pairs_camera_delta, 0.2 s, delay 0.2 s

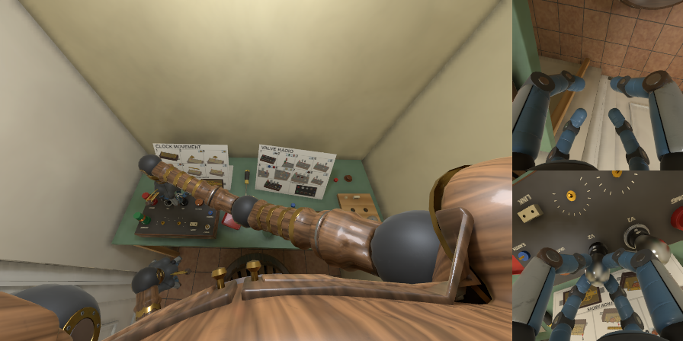R -402 135 898, 1 56 83, -34 -78 53, 30, tips 0 -25 178, 24 0 178, 0 24 178, -24 -1 179. L -418 489 823, -18 43 88, 78 61 -14, 59, tips 0 40 179, 39 0 179, 0 -39 179, -39 0 179. Base. Camera 992, 0 -54 -84

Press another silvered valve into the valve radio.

R: position x=-1 y=-1 z=-1 rotation rx=-0.1 ry=+0.2 rz=-0.1 grip=-15 thumb thumb_x=+0 thumb_y=+16 thumb_z=-8 index index_x=-22 index_y=+0 index_z=-12 middle middle_x=+0 middle_y=-24 middle_z=-13 ring ring_x=+25 ring_y=+0 ring_z=-14 | L: position x=-1 y=-1 z=+1 rotation rx=-0.1 ry=+0.1 rz=+0.0 grip=+1 thumb thumb_x=+0 thumb_y=+0 thumb_z=+0 index index_x=+0 index_y=+0 index_z=+0 middle middle_x=+0 middle_y=+0 middle_z=+0 ring ring_x=+0 ring_y=+0 ring_z=+0 | base forward=+0 left=+0 turn_left=+0.0
